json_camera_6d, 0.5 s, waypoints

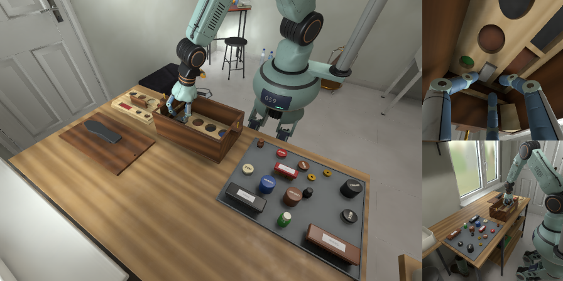R -123 -109 776, -24 67 70, -48 55 -68, 41, tips 0 -38 146, 19 11 146, -23 13 146. Base. Camera 561, 1 -69 -72
{"arm": {"position": [-0.123, -0.109, 0.776], "rotation": [0.846, 0.500, -0.186, -0.477, 0.552, -0.684], "gripper": 0.041, "thumb": [0.000, -0.038, 0.146], "index": [0.019, 0.011, 0.146], "middle": [-0.023, 0.013, 0.146]}, "base": [0.000, 0.000, 0.000]}

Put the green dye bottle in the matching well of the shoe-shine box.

{"arm": {"position": [-0.122, -0.122, 0.761], "rotation": [0.846, 0.500, -0.187, -0.478, 0.553, -0.683], "gripper": 0.036, "thumb": [0.000, -0.028, 0.147], "index": [0.020, 0.012, 0.146], "middle": [-0.021, 0.012, 0.146]}, "base": [0.000, 0.000, 0.000]}
